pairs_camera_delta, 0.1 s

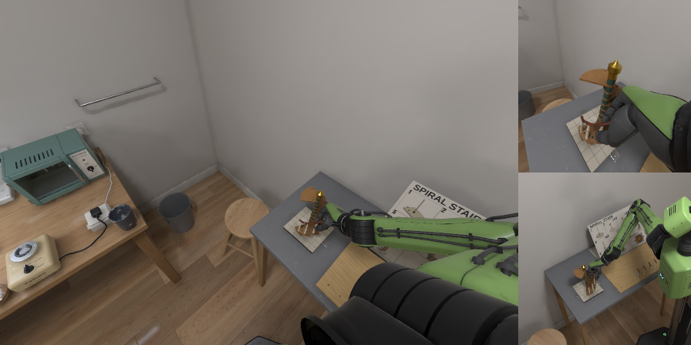R 206 180 733, -36 59 72, 25 -69 68, 9, tips 15 30 125, 15 64 126, 7 45 73, -10 40 66. Base. Head -29 46. Camera 790, 0 -70 -72

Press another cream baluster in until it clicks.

position x=-1 y=+0 z=-2 rotation rx=+0.2 ry=-0.5 rz=-1.6 grip=+10 thumb thumb_x=+0 thumb_y=-9 thumb_z=+0 index index_x=+0 index_y=+9 index_z=+0 middle middle_x=+0 middle_y=-1 middle_z=+1 ring ring_x=+0 ring_y=+0 ring_z=+0 | base forward=+0 left=+0 turn_left=+0.0
